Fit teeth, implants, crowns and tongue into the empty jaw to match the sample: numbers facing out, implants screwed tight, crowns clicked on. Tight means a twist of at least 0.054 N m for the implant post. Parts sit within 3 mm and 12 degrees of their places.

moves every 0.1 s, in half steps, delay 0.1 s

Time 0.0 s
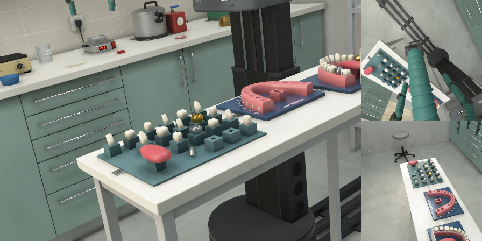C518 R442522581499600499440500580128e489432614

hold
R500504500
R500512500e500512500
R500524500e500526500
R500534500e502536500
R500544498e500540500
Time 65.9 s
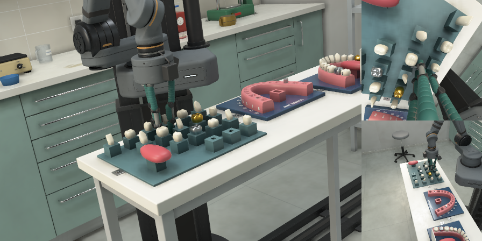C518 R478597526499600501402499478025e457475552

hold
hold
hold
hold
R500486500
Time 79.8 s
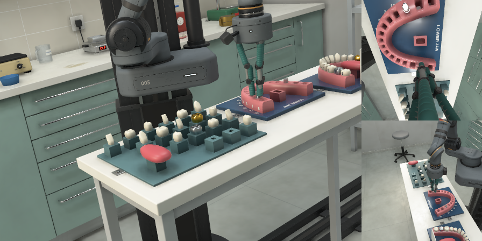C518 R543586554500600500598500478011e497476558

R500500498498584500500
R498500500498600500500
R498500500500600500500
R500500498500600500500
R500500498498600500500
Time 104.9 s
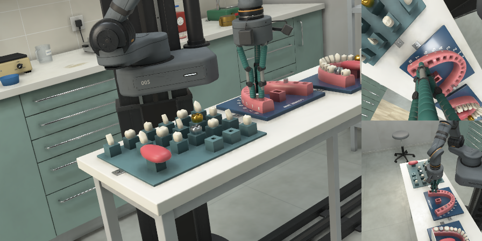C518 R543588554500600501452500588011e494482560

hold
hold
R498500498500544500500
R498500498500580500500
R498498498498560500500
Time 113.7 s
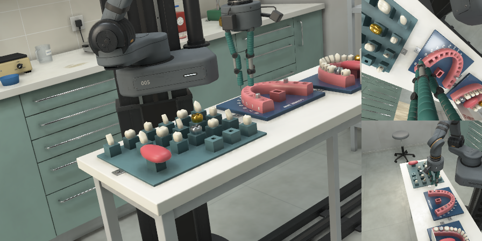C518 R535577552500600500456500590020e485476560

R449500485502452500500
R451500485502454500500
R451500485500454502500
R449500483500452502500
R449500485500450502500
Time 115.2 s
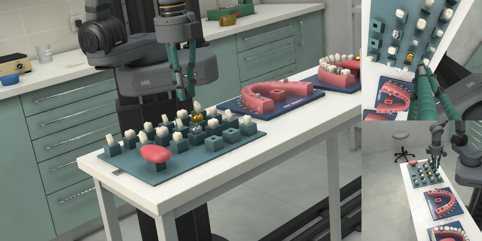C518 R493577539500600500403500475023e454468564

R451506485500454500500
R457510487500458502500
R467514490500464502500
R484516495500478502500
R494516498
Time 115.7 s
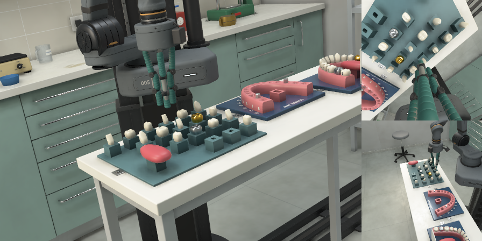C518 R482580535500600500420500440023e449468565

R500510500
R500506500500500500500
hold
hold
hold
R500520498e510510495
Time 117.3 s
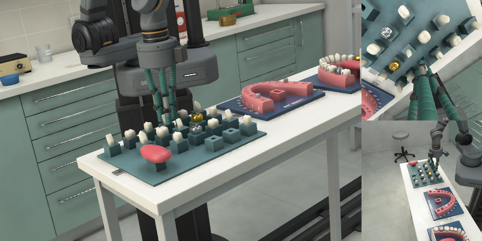C518 R482590535499600500421500439023e454471561

hold
R500496500500500500495
R500478500
R502454500
R506434502500502500500
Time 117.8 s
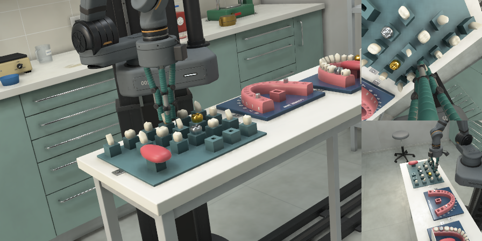C518 R482588535499600500421500439017e453471562

R511424507500504500506
R525434520500504502500
R542454535502504502500
R564476550502504502500
R578492563500504500500
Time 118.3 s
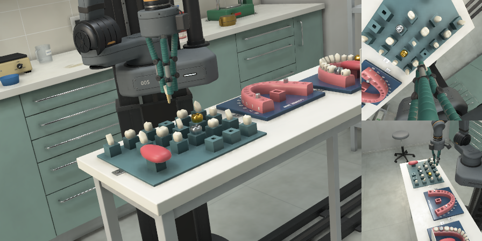C518 R487571540500600500419499441017e446468569

R585500568500506500500
R585500570502506498500
R585500570502506498500
R585502568502506498500
R585502568502504498500
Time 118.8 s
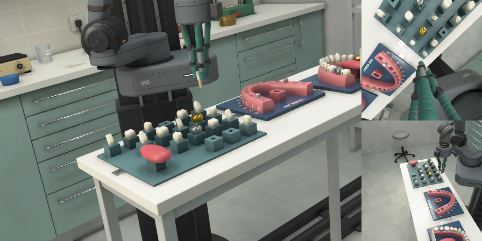C518 R512570560499600499416498446017e463469566

R587502570502504498500e578508497
R587502570502506498500
R587504568502506498500
R581504567500504498500
R574506561500504498500
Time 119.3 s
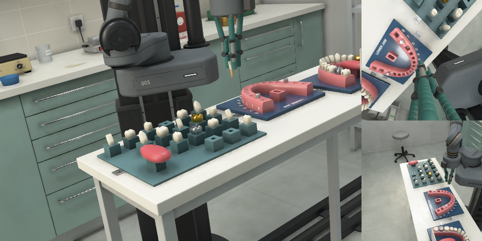C518 R535570579499600500413499450017e486473568

R557510546502504498500
R540514531
R519516515
R504516504
R500512500
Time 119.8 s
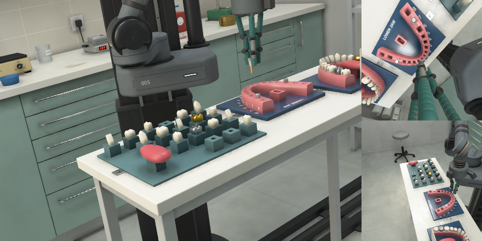C518 R546574588499600500412499452017e495476572

hold
R500504500
hold
hold
hold
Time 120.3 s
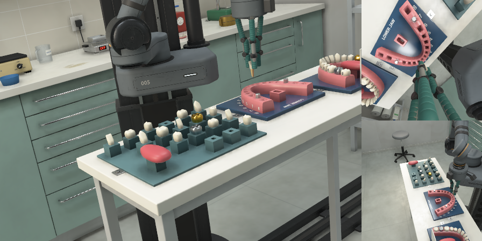C518 R546575588500600500412500452017e496476572

R500522500
R500542500
R500544500
R500536500
R498530500
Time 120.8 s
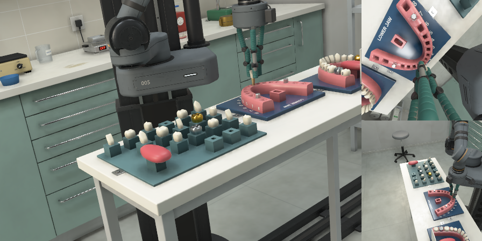C518 R546583588499600500412499452017e498479573

R500524500e512502501
R500514500
hold
hold
hold
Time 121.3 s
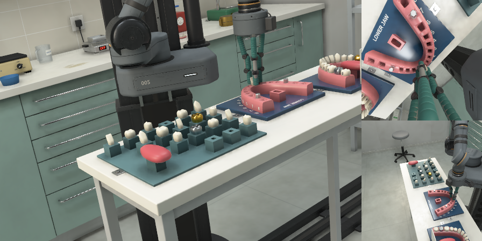C518 R546587588499600500412500452017e500480574

hold
hold
R500500500500500500510
R500500500500500500505
hold
hold
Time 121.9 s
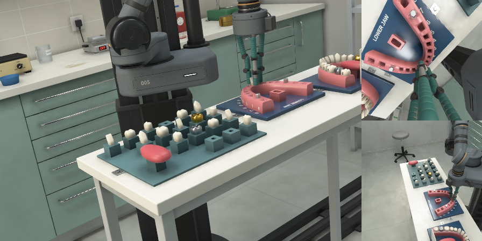C518 R546587588500600500412500452022e500480574

hold
hold
R500482500
R500464498
R498458494
R495464486
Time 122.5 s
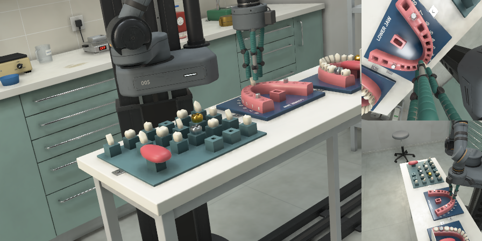C518 R546582588500600500412500452022e499478573

R488474467500498500500
R478484443500496500500
R469492424500494502500
R464498412500494502500
R464500408500494500500
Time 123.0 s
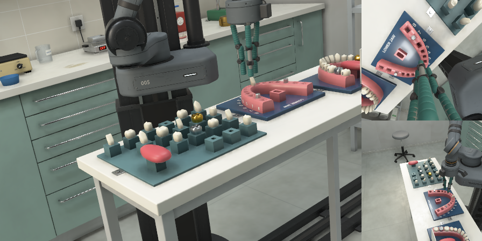C518 R540577571500600501414500449022e489474565

R464500408498492500503
R464500408498492500500
R464500410498494502500
R466502408498494502500
R466504410500494500500
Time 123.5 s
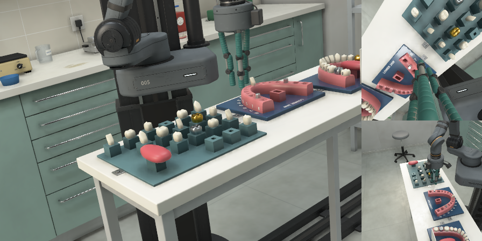C518 R531577549500600501418500443025e482473559

R466504414500494500500
R471506424498494500500
R478510443
R485514463498498500500
R495514482498498500500
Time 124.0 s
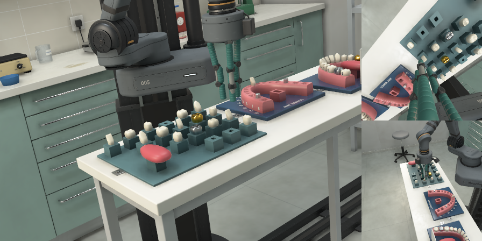C518 R523579528500600501420501440025e479474550

R498514496
R500512502
R500506500
R500502500
R500502500
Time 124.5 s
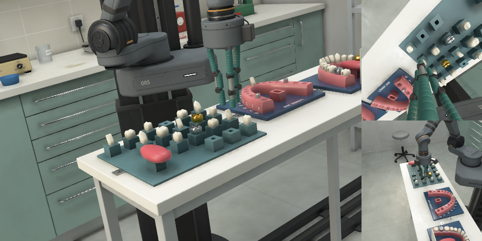C518 R522582527500600500421500439025e480475550

hold
hold
hold
R500518500
R500538500
R500538500
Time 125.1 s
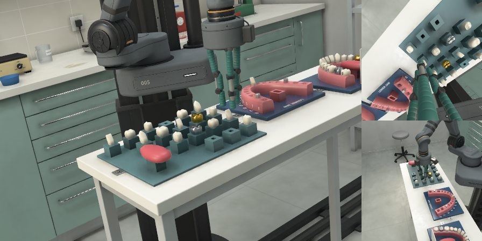C518 R522585527500600500421500439025e482476549

R500526498
R498514500
hold
hold
hold
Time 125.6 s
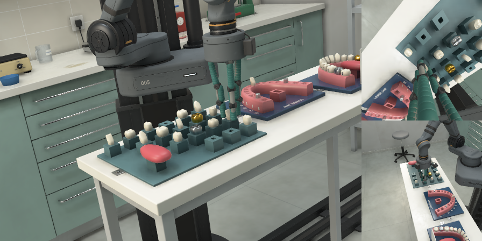C518 R522590527500600500421500439025e483477548

R502500500500500500494
hold
hold
hold
R500488500500500500496
R500468500
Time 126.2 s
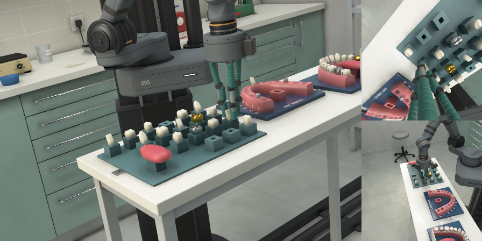C518 R523590527500600500421500439020e483477548

R500446502500504500500
R502430506500508500500
R509430517500512502500
R518444535500514502500
R528464556500514502500
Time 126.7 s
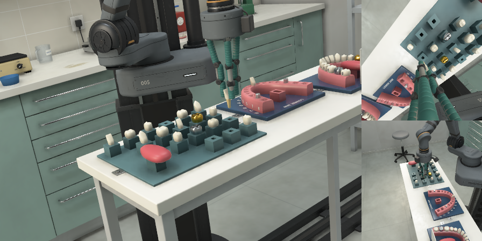C518 R523575529500600500417500444019e477473552

R535482578500516502500
R540496591500518502500
R543500595500518500500
R543500595500518500500
R543500597502518500500
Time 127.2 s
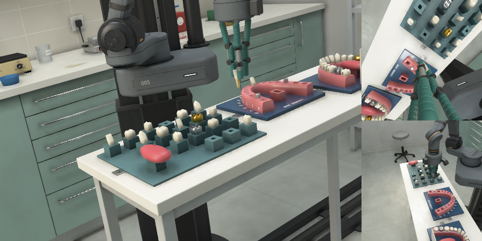C518 R534570553499600499409499459019e483471560

R545500597502518500500e536514530
R545502595500518498500e538514531
R540504591500516498500e542512531
R540506587502516500500
R535508572502514500500
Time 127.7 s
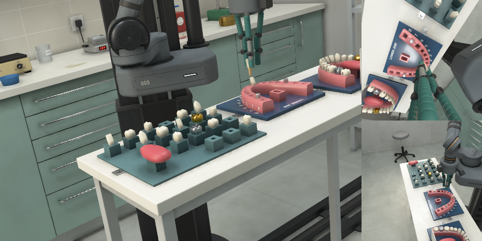C518 R545570577499600499404499473019e492474567

R524512553502510498500
R514514531502506498500
R507516514
R502514502
R500508498
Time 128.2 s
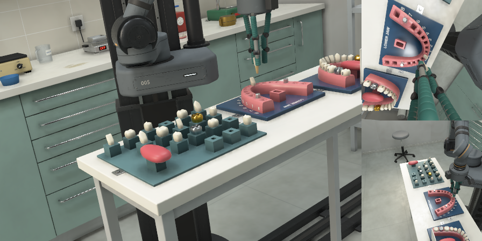C518 R550574589499600500402499481019e500477572

R498504498
R500502500
hold
hold
hold
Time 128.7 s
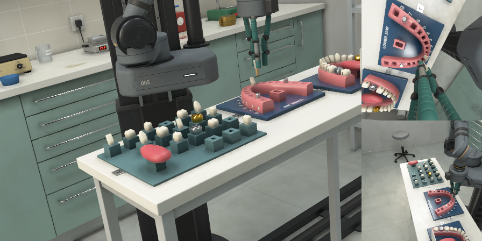C518 R550575589499600500402499481019e500477572

R500522500
R500542502
R500542502
R500532500
R498528500
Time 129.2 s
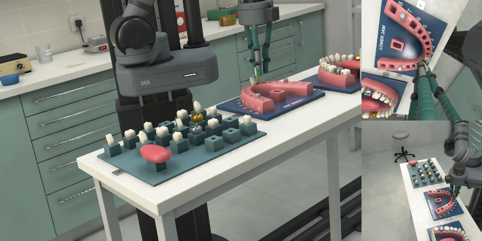C518 R551582589499600500402499481019e502479573

R498526500
R500516500
hold
hold
R500500500500500500506
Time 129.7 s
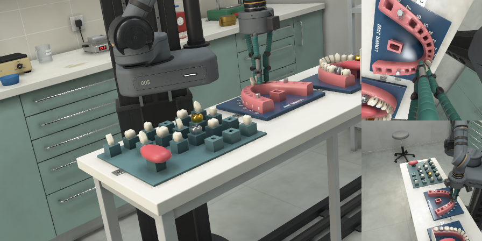C518 R550587589499600500402499481019e504481574

R500500500
hold
hold
hold
hold
R500480500
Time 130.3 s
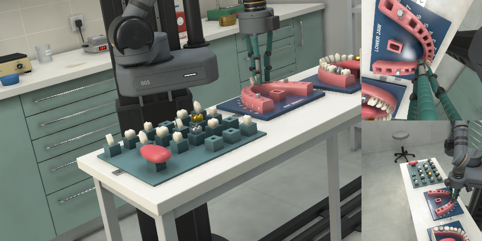C518 R550587589499600500402499481025e504481574

R500460498
R494456494500498500500
R483466487500494500500
R464478472500488500500
R443486456500484500500
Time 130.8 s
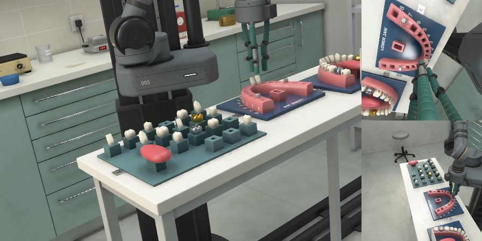C518 R546578586500600500403500476025e497476571

R428492443500480502500
R420496437500478502500
R419500435500478502500
R417500435500478502503
R417500435500478502500
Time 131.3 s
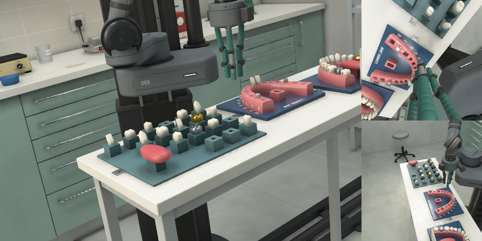C518 R528577571500600500409500459025e481471566

R417502435500478502500
R424504439500480502500
R430506445498480502500
R447510459498484502500
R464514472498490502500
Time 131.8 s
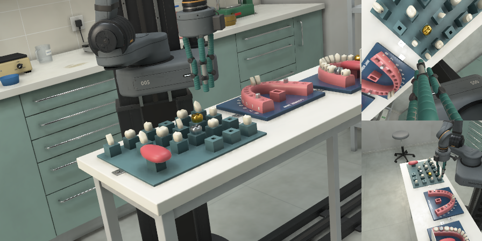C518 R507578555500600501419501442028e462468563

R485516485
R498516496
R500512500500500502500
R500506500
R500502500
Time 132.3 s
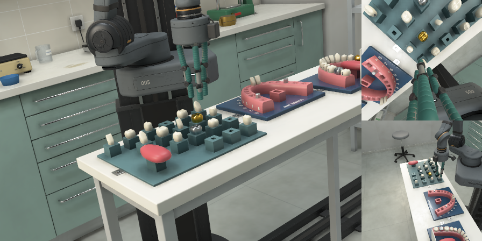C518 R504582552499600500421500439028e462468563

hold
hold
hold
R500520500
R500538502
R500538502e524514500
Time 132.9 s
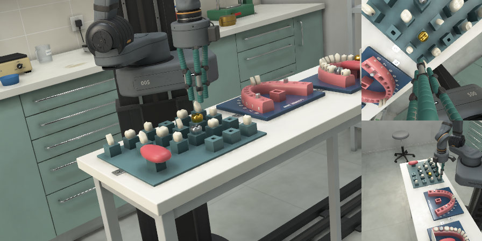C518 R504586552499600500421499439028e466469562

R500528502e514512505
hold
R500502500
R502500498
hold
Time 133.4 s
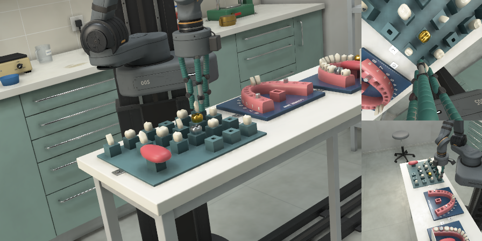C518 R504590552499600500421500439028e468471562

R500500500500500500494
hold
hold
hold
R500498500500500500496
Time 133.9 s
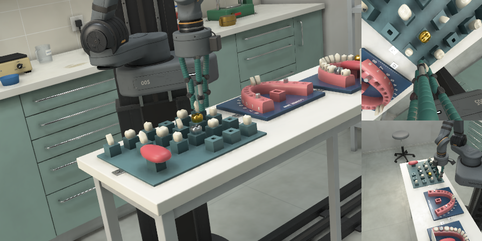C518 R504590552499600500421500439023e468471562

R500480500
R500460500
R502440502500510500500
R508428505500520500507
R521436515500522500500
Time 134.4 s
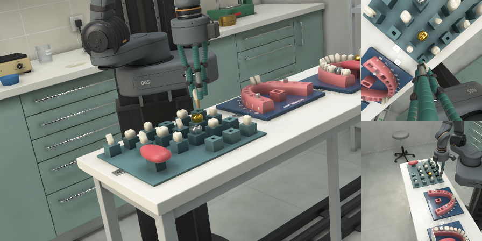C518 R505577553500600500417500445022e459468564

R536452524500522502500
R557472538500524502500
R574486549500526502500
R580498555500528500500
R582500559500530498500
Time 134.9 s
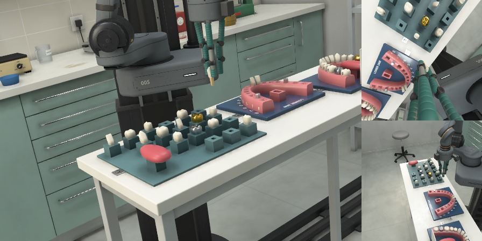C518 R518570562499600500407499463022e465468564

R582500561500530498500
R582502559500530498500
R582502557500530498500
R582502557500530498500
R578506555500528498500
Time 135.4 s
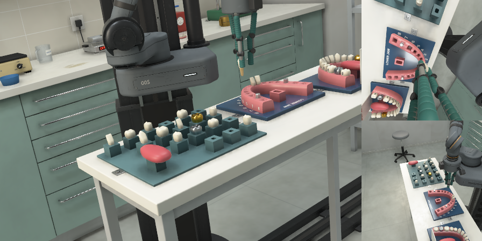C518 R540570578498600500400498491022e486473567

R572508551500524496500
R555510536502518496500
R534512524502514498500
R515514511
R506516504500502498500
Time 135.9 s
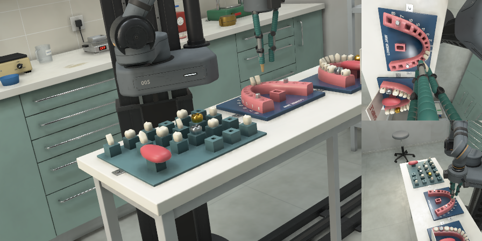C518 R555573589499600500401499510022e502479572

R500512500
R498506500
hold
hold
hold
R500522498
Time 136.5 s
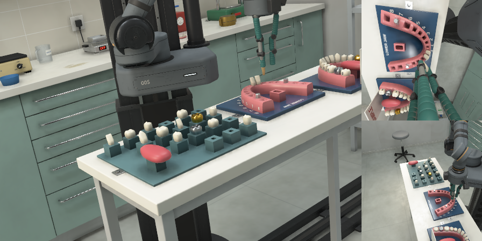C518 R555575589500600500401500510022e503480573

R500544498
R500544498
R500534500
R498528500e502518506
R498526500
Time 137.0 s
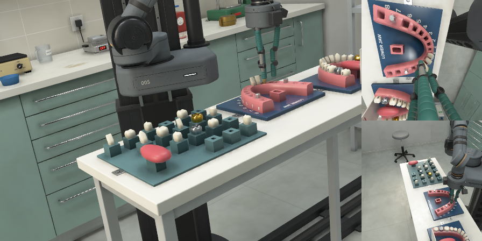C518 R555584589499600500401499510022e506482574

R500514500
hold
hold
hold
R500500500500500500510
R500500500500500500506
